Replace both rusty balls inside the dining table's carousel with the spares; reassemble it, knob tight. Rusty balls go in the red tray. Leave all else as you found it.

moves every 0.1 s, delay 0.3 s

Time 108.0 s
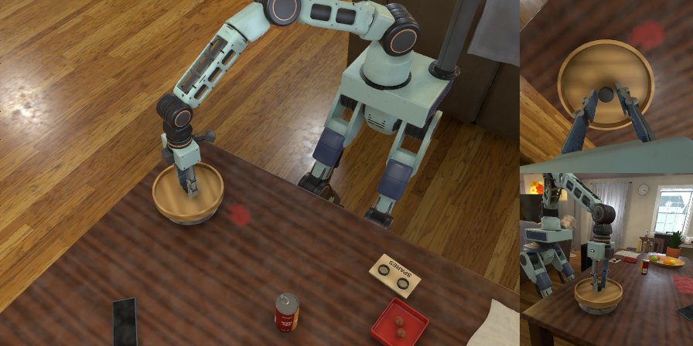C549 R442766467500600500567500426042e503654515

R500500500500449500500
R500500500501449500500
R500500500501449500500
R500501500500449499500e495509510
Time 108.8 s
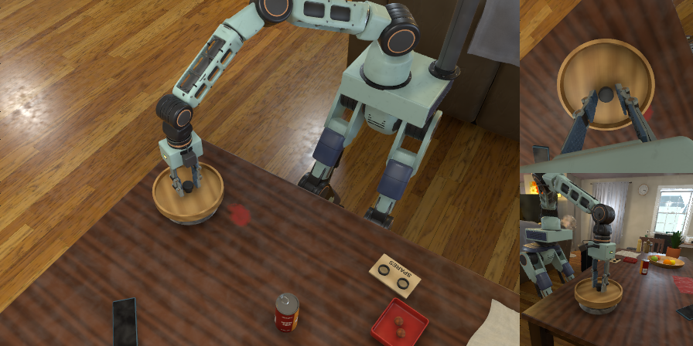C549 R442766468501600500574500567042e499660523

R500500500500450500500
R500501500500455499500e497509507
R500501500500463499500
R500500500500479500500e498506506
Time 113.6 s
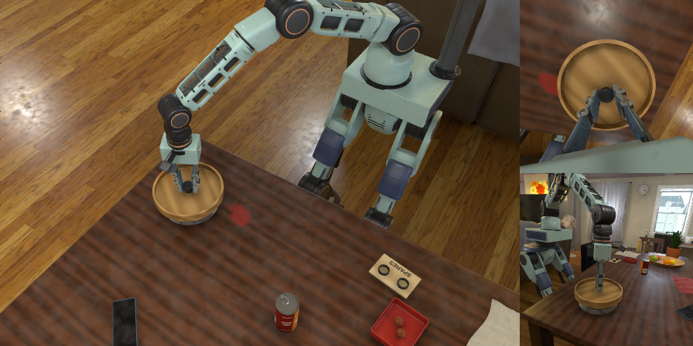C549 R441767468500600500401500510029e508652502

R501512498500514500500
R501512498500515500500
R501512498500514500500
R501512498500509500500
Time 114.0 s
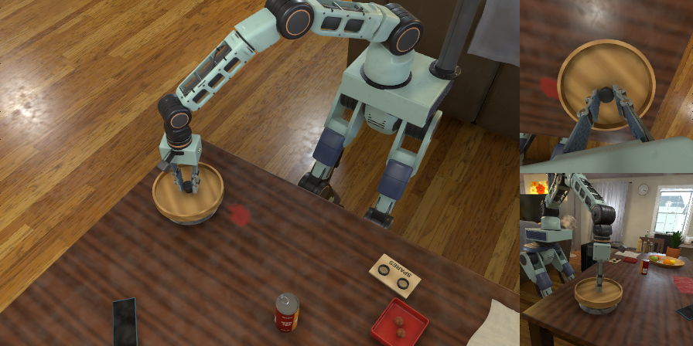C549 R441767468500600500402500521029e509652501

hold
hold
R501506498499501499500
R501502498499501499524
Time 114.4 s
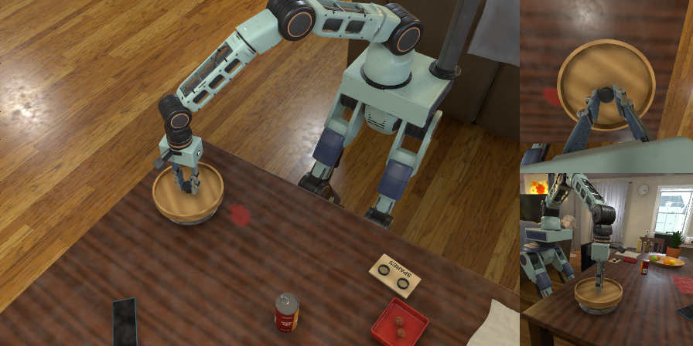C549 R441767468500600500405500533029e509652500

R501501498
R501500499500500500500
hold
hold
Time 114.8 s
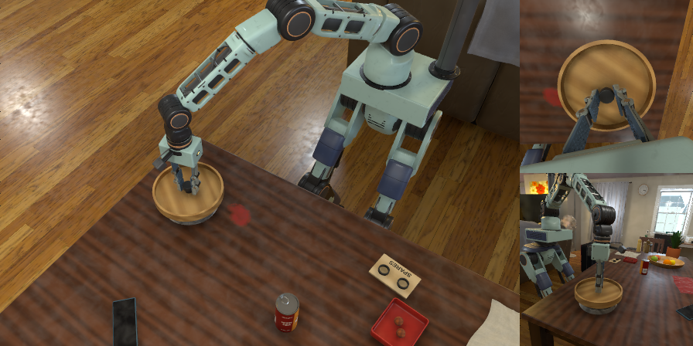C549 R441767467500600500406500533036e510651500

hold
R500499500
R500494500
R500487500
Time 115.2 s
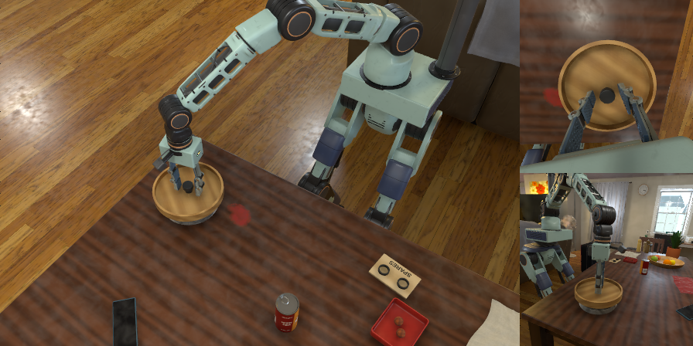C549 R442767467500600500406500533053e510651500

R501476500
R503468501498499500500
R511462505493497501500e512462523
R518462509489495502500e517452536
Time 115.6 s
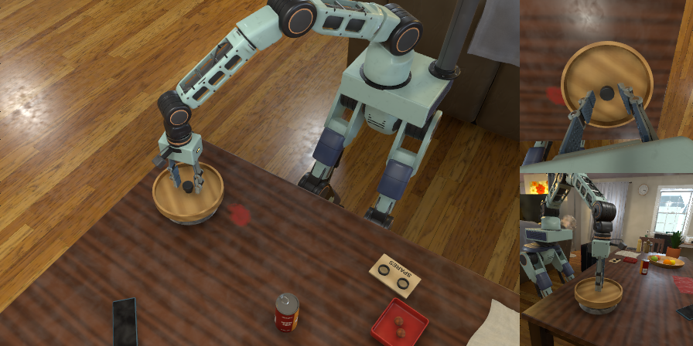C549 R442763468500600500406500533053e510650500

R522466512486493503500e519454541
R523473511485493503500
R520479510487494503500
R515485507490495502500
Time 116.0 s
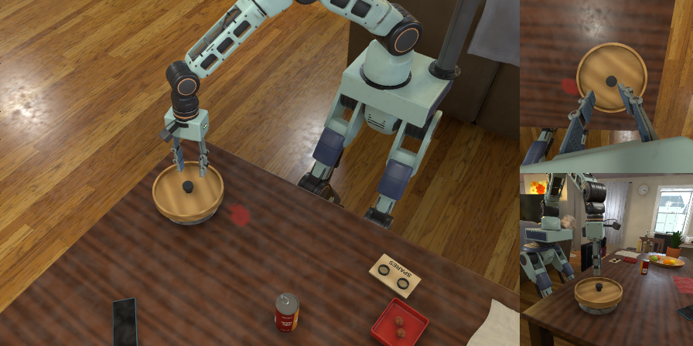C549 R447747470497599488404500527053e516634509

R510491504493497500500
R506495503496499500500
R503497501
hold
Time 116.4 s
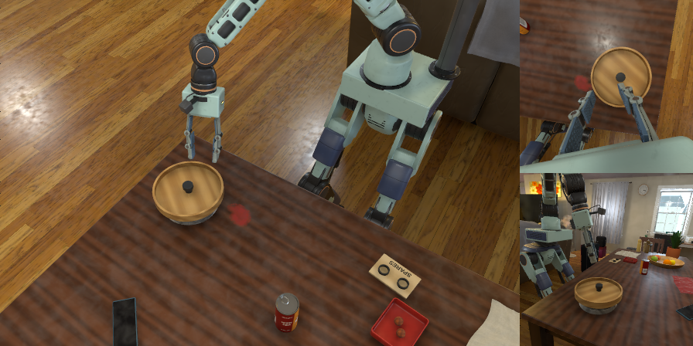C549 R456738474494595469402500519053e524620526

hold
hold
hold
hold
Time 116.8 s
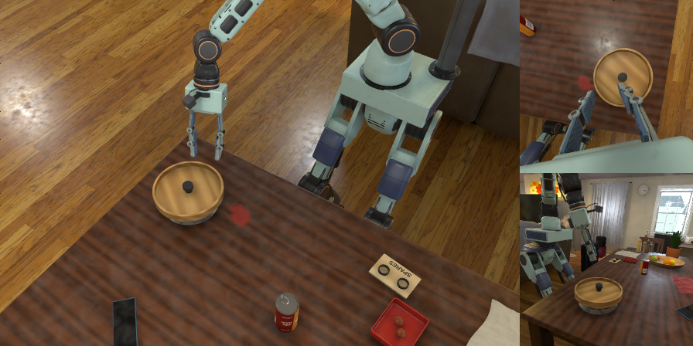C549 R456737474493594468402500519053e525619527

hold
hold
hold
hold
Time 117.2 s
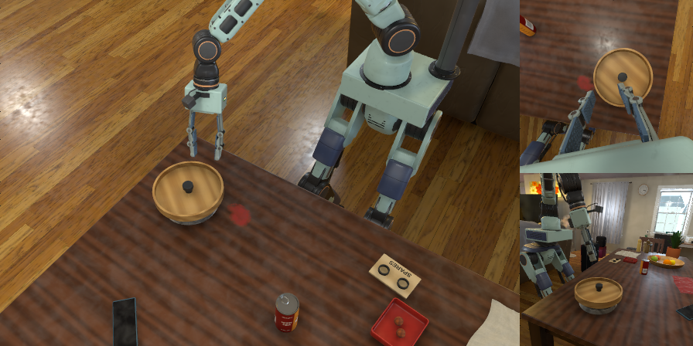C549 R456737474494594468402500519053e525619527

hold
hold
hold
hold
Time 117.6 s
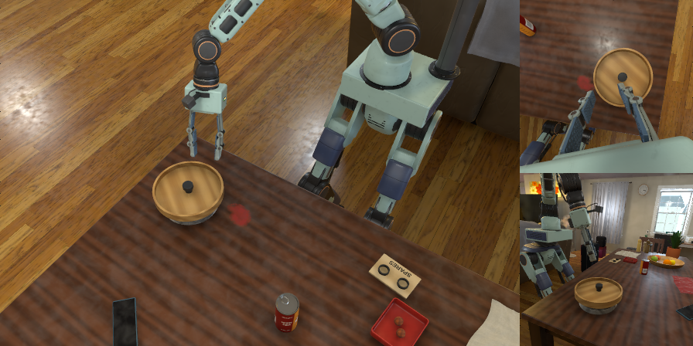C549 R456737474494594468402500519053e525619527

hold
hold
hold
hold
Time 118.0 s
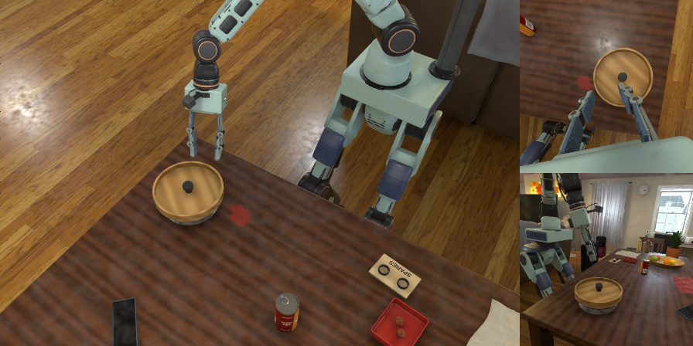C549 R456737474494594468402500519053e525619527

done
